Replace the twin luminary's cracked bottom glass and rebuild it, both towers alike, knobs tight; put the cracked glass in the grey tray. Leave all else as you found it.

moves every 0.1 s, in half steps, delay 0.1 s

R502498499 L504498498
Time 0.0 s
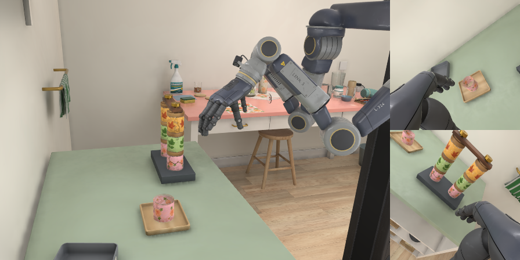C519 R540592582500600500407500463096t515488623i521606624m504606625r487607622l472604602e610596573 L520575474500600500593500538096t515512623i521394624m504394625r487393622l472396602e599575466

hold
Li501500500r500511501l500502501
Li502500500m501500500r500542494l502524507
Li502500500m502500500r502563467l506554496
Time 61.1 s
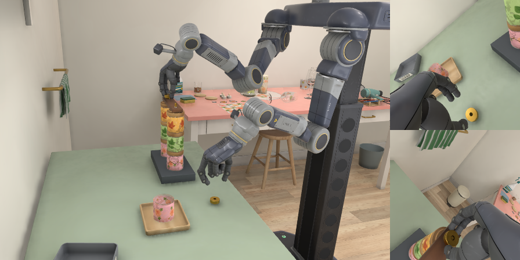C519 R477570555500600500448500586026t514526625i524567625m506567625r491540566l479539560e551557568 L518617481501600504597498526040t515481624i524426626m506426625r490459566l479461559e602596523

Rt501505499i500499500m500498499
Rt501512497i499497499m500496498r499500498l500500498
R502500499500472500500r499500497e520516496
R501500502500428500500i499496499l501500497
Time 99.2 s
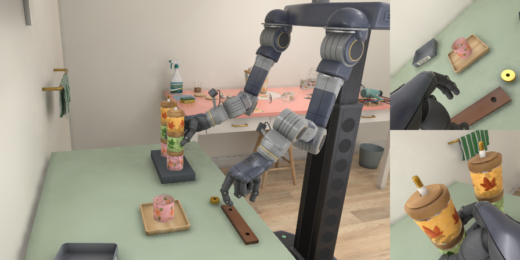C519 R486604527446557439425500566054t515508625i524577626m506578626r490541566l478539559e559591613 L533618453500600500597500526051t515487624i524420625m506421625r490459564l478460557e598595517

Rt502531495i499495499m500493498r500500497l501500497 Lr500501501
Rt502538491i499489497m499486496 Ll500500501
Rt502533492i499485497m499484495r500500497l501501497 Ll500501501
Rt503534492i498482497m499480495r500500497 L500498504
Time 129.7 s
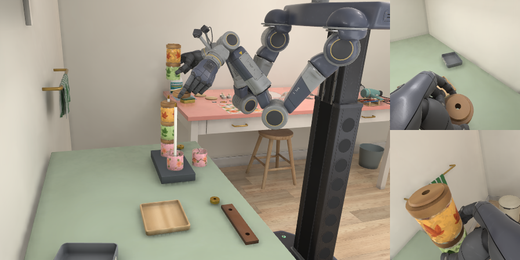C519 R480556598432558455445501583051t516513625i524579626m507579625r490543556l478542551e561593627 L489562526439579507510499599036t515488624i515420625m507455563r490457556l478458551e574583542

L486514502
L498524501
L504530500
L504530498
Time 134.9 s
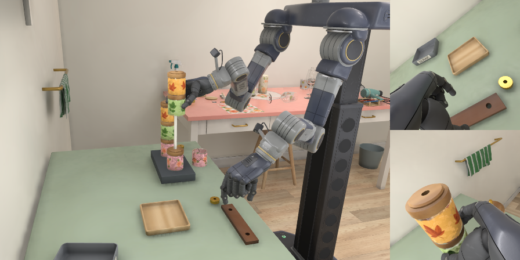C519 R486572527447559439425500566051t515513624i524579626m506579625r490543556l478542551e549584604 L532621455498600503595502530038t515490624i515417626m507456574r490460566l479461559e598596521

L506524493
L503512503497502499500
L502502504
hold
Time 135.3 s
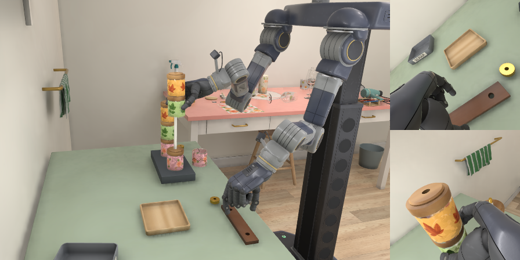C519 R486573527447559439425500566051t517513624i524579626m506579625r490543556l478542551e550585605 L533625453500600500597500526038t515490624i515417626m507456574r490460566l479461559e597595519

hold
Rt501535491
hold
R502498506 L500498504
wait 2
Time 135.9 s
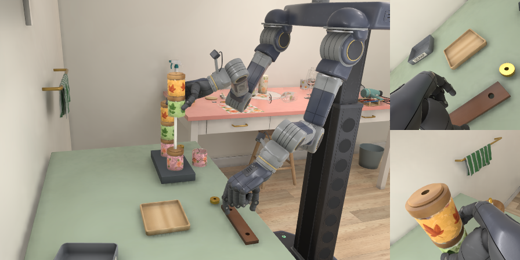C519 R486573527447559439425500566051t516513624i524579626m506579625r490543556l478542551e550585605 L533625453500600500597500526038t515490624i515417626m507456574r490460566l479461559e597595520

hold
Li500499500m500500501
Lt500505501i502493501m499499511
Lt500513501i505488501m498490532
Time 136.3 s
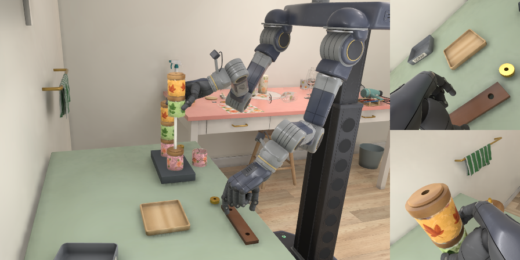C519 R486573527447559439425500566051t516513624i524579626m506579625r490543556l478542551e550585605 L533625453500600500597500526038t515490624i515417626m507456574r490460566l479461559e597595520

Lt501514500i505482499m499461546
Lt500516498i506488499m501441537
Li504492499m502450517
Li503496499m501478502
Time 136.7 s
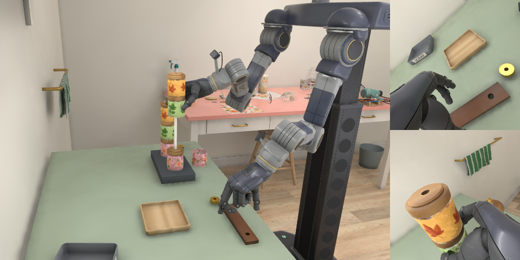C519 R486573527447559439425500566051t516513624i524579626m506579625r490543556l478542551e550585605 L533625453500600500597500526081t515506625i521398625m505421623r490460566l479461559e597595520

Lt500502499m500491499
hold
Lm500497500
hold
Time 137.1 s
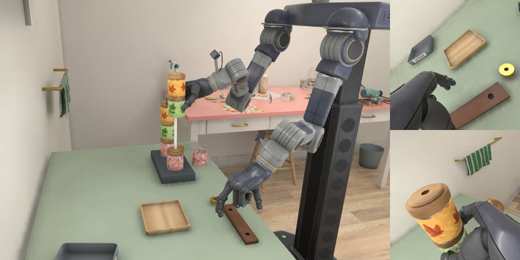C519 R486573527447559439425500566051t516513624i524579626m506579625r490543556l478542551e550585605 L533625453500600500597500526096t515512623i524395624m506394625r490460566l479461559e597595520

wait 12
Rt501535491m500482495
hold
hold
hold
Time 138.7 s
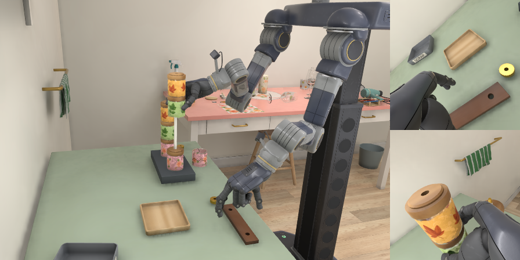C519 R486573527447559439425500566051t514513624i524578626m507579625r490543556l478542551e550585605 L533625453500600500597500526096t515512623i524394624m506394625r490460566l479461559e597595520

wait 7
Rt504535491
hold
hold
hold
R498498505500500504500 Lt500494502i500503501m500502500
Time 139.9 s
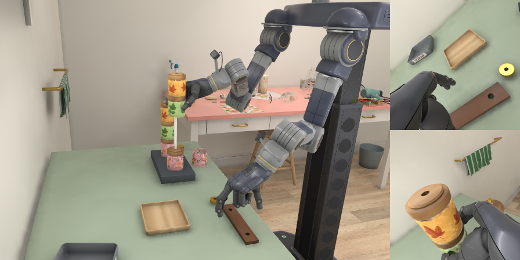C519 R486573527447559439425500566051t514513624i524578626m507579625r490543556l478542551e550585605 L533625453500600500597500526096t515512623i524394624m506394625r490460566l479461559e597595520

R494502507499500509500 L501500502t500483502i500511501m500511500
R496510506499500507500 L501502502i500511501m500512500
R500516504 L502502504t500489500i500511500m500512500
R502526504 L503502503t500492500i500510500m500512500
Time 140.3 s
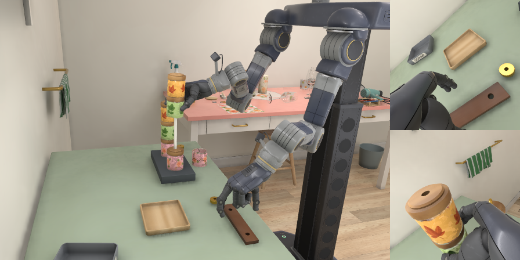C519 R485574528445556439425497566051t514513624i524578626m507579625r490543556l478542551e551586607 L533626453500600500597500526079t515498625i524405626m506403625r490460566l479461559e597595520

R502534504501500502500 Lt500496500i500510500m500510500
R502542504e509510516 L501502502t500496500i500503500m500505500
R502548504 L501502502t500502500i500499500m501500500
R501550502 L501502502t500496500i500501500m500502500
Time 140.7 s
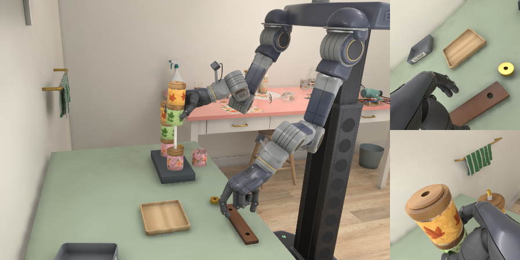C519 R485582528444556439425496566051t514513624i524578626m507579625r490543556l478542551e553588609 L533626453500600500597500526060t515491625i524415626m506415625r490460566l479461559e598595520

R503548501t505535491 Lt500499500m500502500
R503538503 Lt500497500i500501500
R502526504 Lt500491499i500504500m500506499r500500498l500499498
R502512504 Lt500499500i500501500m500501500r499500500l500500501
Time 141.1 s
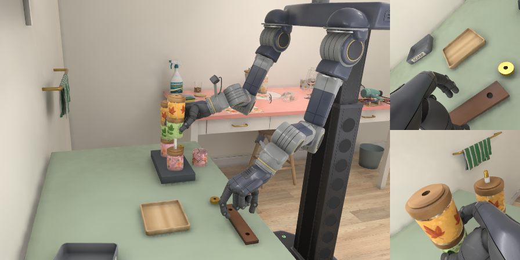C519 R485593528444556439425496566051t516513624i524579626m507579625r490543556l478542551e557590612 L533627453500600500597500526058t515489625i524416626m506417625r490460566l479461559e598596520

Lt500503500m500499500r500500501l500500501
Lt500505500
Lm500498500
R501498502
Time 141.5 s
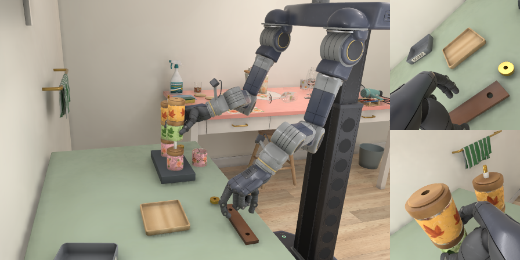C519 R485595528444556439425496566051t516513624i524579626m507579625r490543556l478542551e557591612 L533627453500600500597500526057t515489625i524417626m506417625r490460566l479461560e598596520

R501506502499500498500
R503514503
R503526503499500498500
R503534501499500498500t502535491i498484497
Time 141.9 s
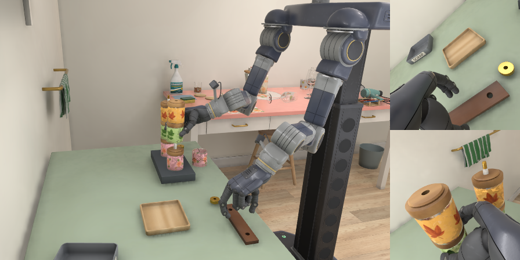C519 R485597528445557439425497566051t516513624i524579626m507579625r490543556l478542551e558591612 L533627453500600500597500526057t515490624i524417626m506417625r490460566l479461560e598596520

R503528501501500497500
R503518503
R503512503
R503508503
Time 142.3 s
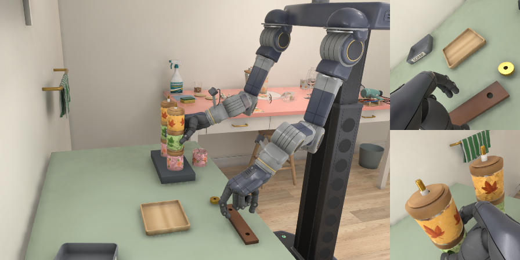C519 R485603528446558439425498566051t516513624i523578626m507579625r490543556l478542551e559591613 L533627453500600500597500526057t515490624i524417626m506417625r490460566l479461560e598596520

R503504501
hold
R501498502
hold
Rt501527494i499488498m500486496 L501500502
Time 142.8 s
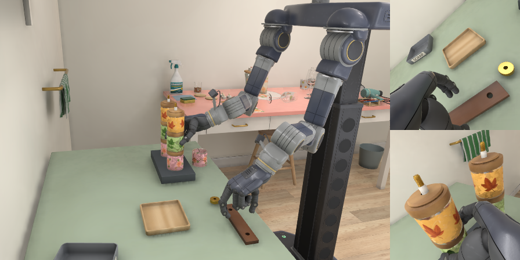C519 R485604527446558439425498566051t516513624i523579626m507579625r490543556l478542551e559591613 L533627453500600500597500526057t515490624i524417626m506417625r490460566l479461560e598596520

R502500504500498500500t500509499i500496499m500495499 L501508502
Rt500499500i500501500m500501500 L502518504500498500500t500496500i500504500m500504500
Rt500498500i500502500m500502500 L502526504t500495500m500505500
R503498501t500498500i500503500m500503500 L501528502t500495500i500504500m500505500
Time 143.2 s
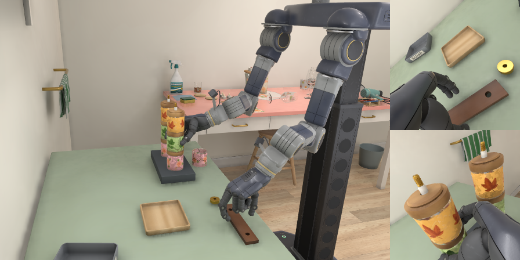C519 R485604528446558439424498565055t516511624i524580626m507580625r490543556l478542551e559592613 L533630453500600500596499527054t515488625i524419626m506419625r490460566l479461560e598596520

R503498503t500497500i500504500m500504500 L501524502t500499500i500501500m500501500
R504496505t499495500i500506500m500506500r500498503l500499501 L502516504t500495500i500503500m500502500r500500499l500500499
R509490511t499491500i500510500m500511500r500498506l501498505 L502508504t500498500m500502500r499500500l501500500
R514482518t499493500m500507500r500499504l500499504 Lt500496499i500503499m500503499r500500499
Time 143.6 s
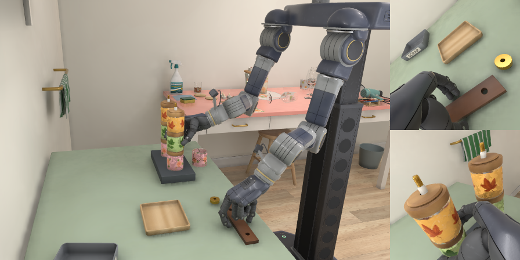C519 R486604528446558439424498565062t516508624i524584626m507585625r490542556l478541551e560592613 L533635453501600500596499527047t515484625i524422626m506422625r490460566l479461559e600596521

R522474528i500504500r500501505l500499503 Lt500501500i500502500m500501500r500500501
R534468535t500499500r500500505l501498503 Lt500501500i500501500r501500500
R550466536498502501500l501498503 Lr500500501
R561468531t500501500r500499503 L503500501500500500500r499500500
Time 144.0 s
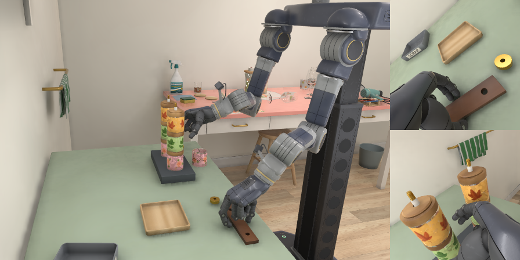C519 R492598534446558439424498565076t515501624i524592626m507592625r490541564l479539557e564594617 L533635453500600500596500527044t515482624i523423625m506424625r491460566l479461560e600596521

R568470528502498499500l500500501 Lr499500500
R565476527504494500500t500505500i500497500m500496500l500501502
R545490531510486502500t500513500i500490500m500488500 Li500501500
R519502535516478502500t500513500i500490500m500488500
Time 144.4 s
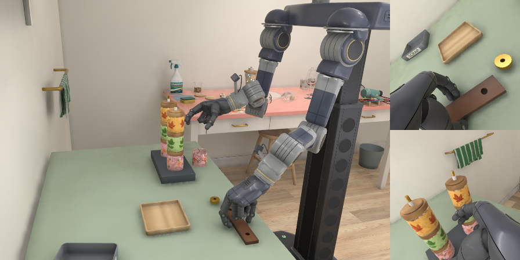C519 R506593540448559438422497562071t515504624i524590626m507589625r490540566l478539559e573597622 L533635453500600500596500527044t515483624i524423626m506424625r490460567l479461560e600596521

R497512540520470502500t500512500i500490500m500489500
R485518543525464503500t500503500i500496500m500495500
R482520544526462504500t500502500i500495500m500496500 Li500502499
R480522545526462504500t500499500i500498500m500499500
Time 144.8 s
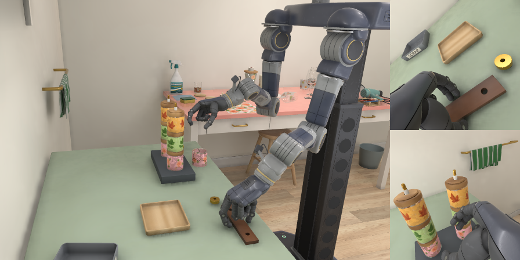C519 R506595548460567438411488544047t515516624i524579626m507577625r490540566l478539560e588598629 L533635453500600500596500527044t515483624i524423626m506424625r490460567l479461560e600596521

R481522547528462504500t500506499i500496499m500497499r500500499l501500499
R481522547528460504500t500501500i500498500m500499500r500501500l501500500 Li500499500
R480522545528460504500t500506500i500496500m500497500r500500499l500500499 Li500499501
R481522543528462504500t500499500i500500501m500501500r500500501l500500501 Li500499501
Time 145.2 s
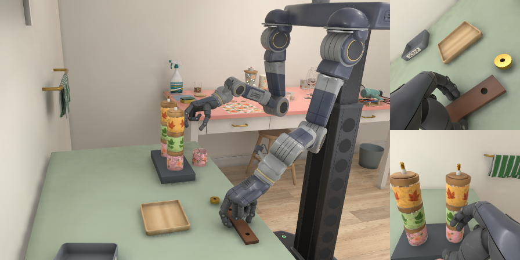C519 R501602559478580444403480509041t515519624i524575625m507574625r490540566l479539559e597597629 L533635453500600500596500527043t515483624i524425625m506424625r490460567l479461560e600596521

R481522543528460504500t500499500i500501500m500501500
R483522542528460504500
R483520542528460504500 Li500499500
R483522542528460504500
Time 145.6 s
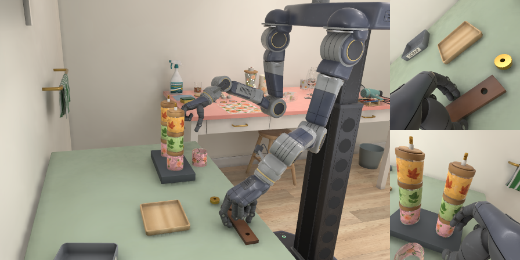C519 R498606568489589455404478480042t515519624i524575626m507575625r490540567l479539560e593598627 L533635453500600500596500527043t515483624i524424625m506424625r490460567l479461560e600596521

R483522542528460504500r500500499
R483524542528460504500
R483524542528460504500
R483522542528462504500
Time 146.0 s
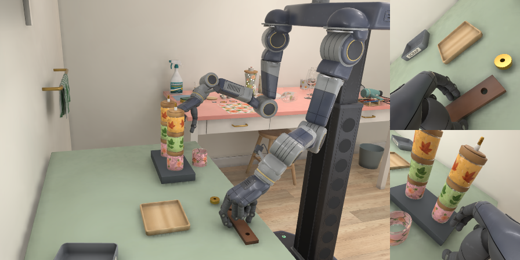C519 R493613579498597475418484445042t515518624i524576626m507575625r490540566l479539560e584598626 L533635453500600500596500527043t515483624i524424625m506424625r490460567l479461560e600596521

R485522541528462504500
R486524538526464504500e456492514
R487528531520470502500
R490532524516478502500 Li500498500
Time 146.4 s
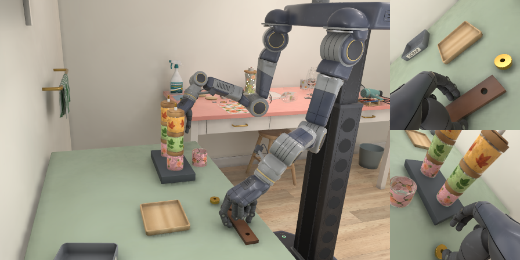C519 R490618588500600494437496423042t515518624i524576626m507575625r490540566l479539560e574597628 L533635453500600500596500527043t515483624i524424625m506424625r490460567l479461560e600596521

R496532512
R500526504503496501500
R503514501
Li501500500
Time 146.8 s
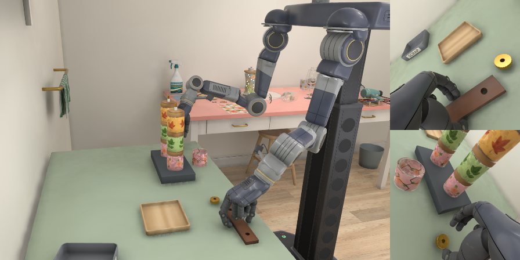C519 R489625591500600500443500418042t515518624i524576626m507575625r490540566l479539560e572596629 L533635453500600500596500527044t515483624i524423625m506424625r490460567l479461560e600596521

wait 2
Lt499500500
hold
R502500499 Li499500500
Li499501500
hold
R502498499 Lm501500501
hold
Lt500496500i500504500m500504500
Lt500488500i500512500m500512500
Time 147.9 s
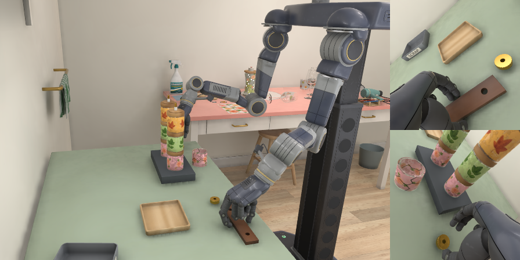C519 R489625590500600500443500418042t515518624i524576626m507575625r490540566l479539560e572596629 L533635453500600500596500527043t514483624i523424625m507424626r490460567l479461560e600596521

Lt501495500i500502500m499503499r500500499
Lt501490498i500504499m500505498r500500497l500500498
L503500501t502486496i499505498m499505497l500500497
L501488502r500500497
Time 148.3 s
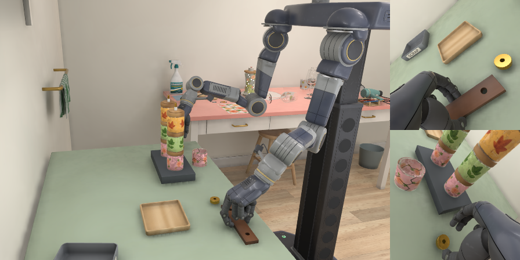C519 R489625590500600500443500418042t515518624i524576626m507575625r490540566l479539560e572596629 L533635453500600500596500527032t515477624i524429625m506429625r490460565l479461558e600596521

L500474504t501487497i499507498m500507498r500500497l501500497e490498502
L497454514i499507499r500500497e492498506
L495438530r500500497l501499498
L490434554r500499497l500500498
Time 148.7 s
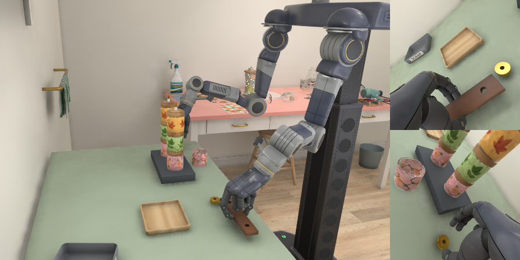C519 R488625590500600500443500418042t515518624i524576626m507575625r490540566l479539560e572596629 L532628456500600500596500527031t515476624i523429625m507430625r490460561l479461555e599596521

L483434574
L482434581r500499497l500500498
L483434583
L481434584
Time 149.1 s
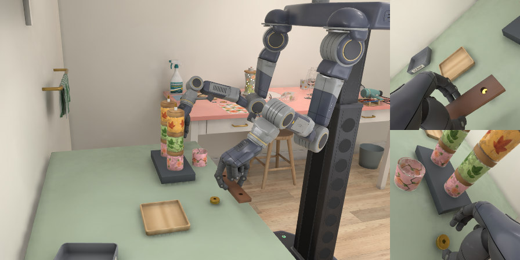C519 R489625590500600500443500418042t515518624i524576626m507575625r490540566l479539560e572596629 L529613471500600500596500527031t515476624i523429625m507430625r490459558l479460553e602597524

L480434582t500488498r500499499l500499499
L478434581
L473434581
L468434579t500487497r500499499l500499499
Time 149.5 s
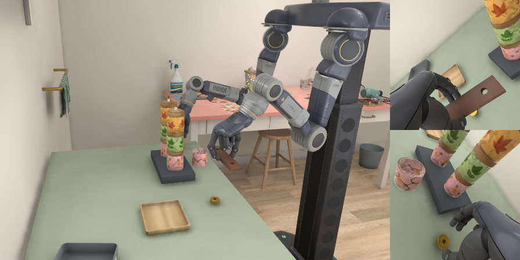C519 R489625590500600500443500418042t515518624i524576626m507575625r490540566l479539560e572596629 L524599490500600500596500527031t514476624i523430625m507430625r490458557l478459552e601596526

L464436576
L459436573
L454436571e428468526
L449436569
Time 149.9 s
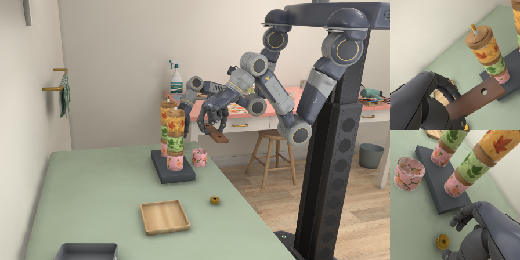C519 R488625590500600500443500418042t515518624i524576626m507575625r490540566l479539560e572596629 L516586504500600500596500527031t514476624i523430625m507430625r490458556l478458551e589593528

L446438568500502500500
L443440565
L439440562
L439440562
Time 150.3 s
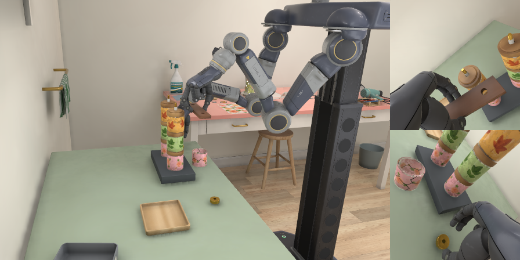C519 R488625590500600500443500418042t515518624i524576626m507575625r490540566l479539560e572596629 L502571521500600500596500526031t514476624i523430625m507430625r490458556l478458551e573583534

L439440562
L440440560
L445444555
L457456546
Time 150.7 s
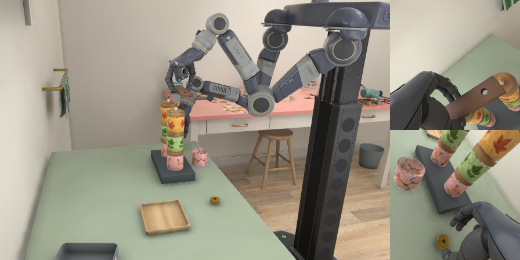C519 R488625591500600500443500418042t515518624i524576626m507575625r490540566l479539560e573596629 L488558535501600500597499526031t514476624i523430625m507430625r490458556l478458551e560570540

L468470533
L484492518
L494508507
L501510502
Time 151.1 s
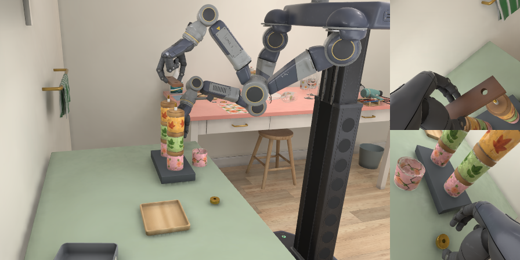C519 R488625591500600499443500418042t515518624i524576626m507575625r490540566l479539560e573596629 L481554541500600500596500526031t514476624i523430625m507430625r490458556l478458551e555562543

Lt502487497m499506499r499499500
hold
hold
hold
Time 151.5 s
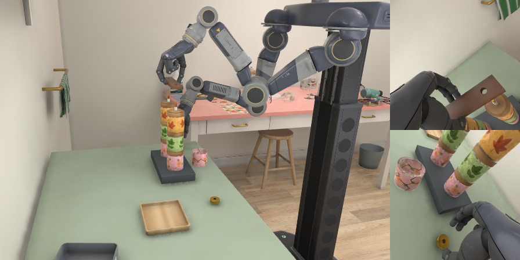C519 R489625591500600499443500418042t515518624i524576626m507575625r490540566l479539560e573596629 L481555542500600500597500526031t514476624i523430625m506430625r490457556l478458551e556563544

L503498497
L504500494
hold
hold
L504498498
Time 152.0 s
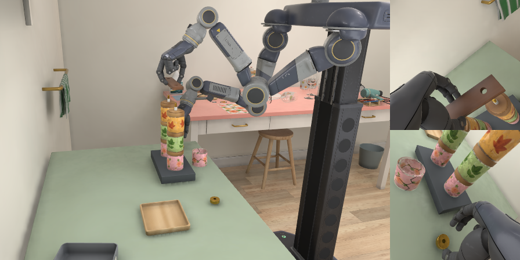C519 R488625591500600499443500418042t515518624i524576626m507575625r490540566l479539560e573596629 L481555541500600500597500526031t514476624i523430625m506430625r489457556l478458551e556563543

hold
hold
L504506498502502504500
L504514498502504506500
L502528499
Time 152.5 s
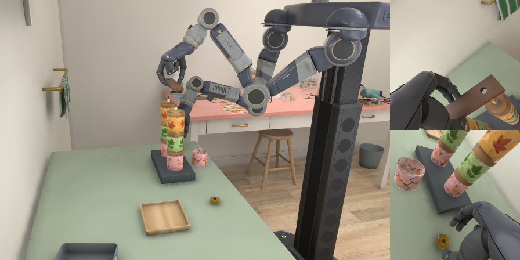C519 R488625591500600499443500418042t515518624i524576626m507575625r490540566l479539560e573596629 L482556541499600500597501526031t514476624i523430625m506430625r489457556l478458551e556564543

L502544499
L502544499
L504538498
L504530498
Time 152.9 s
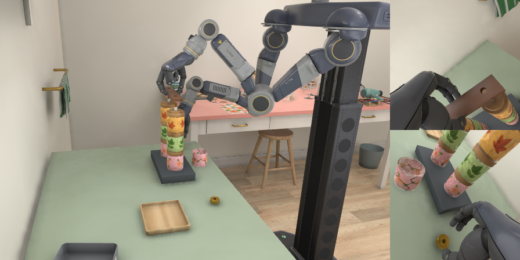C519 R488625591500600499443500418042t515518624i524576626m507575625r490540566l479539560e573596629 L481565541498600501597502525031t514476624i523430625m506430625r489457556l478458551e561570542

L504526498
L502524499
L502524499
L502518499t500487497i500507498
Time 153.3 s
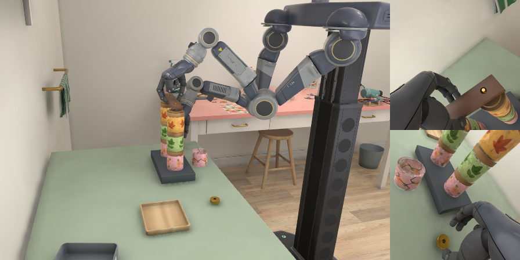C519 R488625591500600499443500418042t515518624i524576626m507575625r490540566l479539560e573596629 L481571541498600501597502524031t514476624i523430625m506430625r489457556l478458551e564574541

L504514498
hold
hold
R502510499 Lt500490498i500505499m500505499
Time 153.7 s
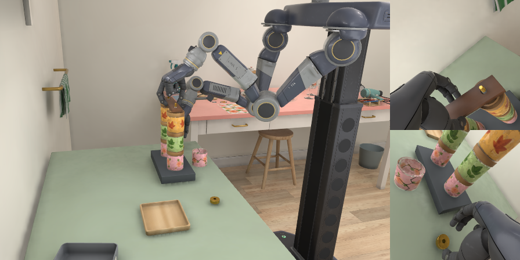C519 R489625591500600499443500418042t515518624i524576626m507575625r490540566l479539560e573596629 L481574541498600501597502525031t514476624i524430625m506430625r489457556l478458551e565575541

R502522499500502500500t500504500i500495499m500497500 L502500499500498500500t500496500i500502500m500502500
R502534499t500503500i500498500m500499500l500500499 L502498499500500500500t500501500i500499500m500499500
R502538499t500508499i500496499m500497499r500500498l500500498 L502494499
R502530499t500501500i500501500m499500500r500500501l500500499 L504486498t500501500i500498500m500498500
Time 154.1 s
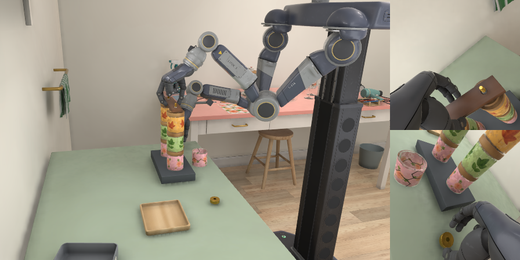C519 R488630591500600499442500418037t515521624i524573625m507573625r490540566l479539560e574596629 L481574541498600501597502525034t514478625i524429625m506429626r489457556l478458551e565575541

R502520499t500505500i500497500m500497500r500500499 L506474498t500499500i499500500m500500499
Rt500499501i500499501m500498501r500500501l500500501 L510464487t500504500i500497500m500497500
Rt500503500i500499500m500499500 L515462474m500497500r500500503l500501501
Rt500498500 L527476450t501503500r500502506l501502505
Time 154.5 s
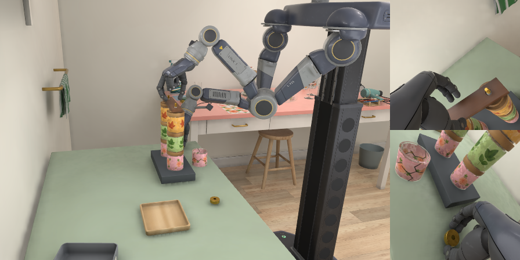C519 R488634591500600499442500418032t515525624i524571626m506571625r490540566l478539559e575597629 L482568539498600501597502525038t514480624i523427625m506427625r489457556l478458551e563573541

L536496426t501501500r500501504l501501504
Rl501500500 L545506410r500502506l501501506
L549508404e513520469
L550510401l500501504e511518469
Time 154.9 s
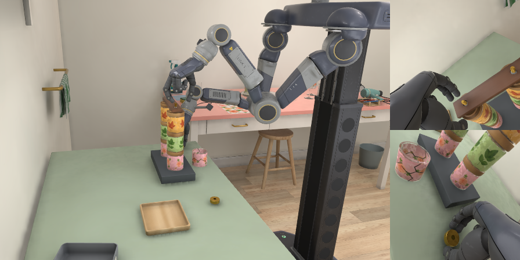C519 R488634590500600499442500418033t515523624i524571625m506571625r490540566l479539560e575597629 L490567523498600501597502525041t515481624i524425625m506425625r490459563l479461557e564575536

L550512401499500498500r500500502l500500502
L549522406
L549534410
R502500499 L548552419
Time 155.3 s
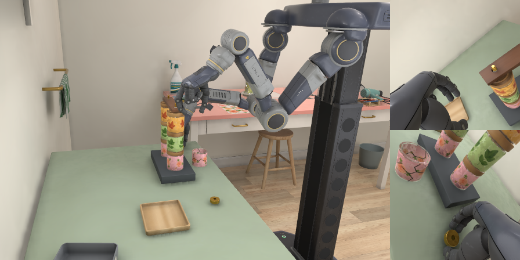C519 R488634590500600499442500418033t515523624i524571625m506571625r490540566l479539560e575597629 L501571501498600501597501524041t515481624i524425625m506425625r490460566l478461560e567580528

L546566429499500498500
L541582444
L537592459
L531598472
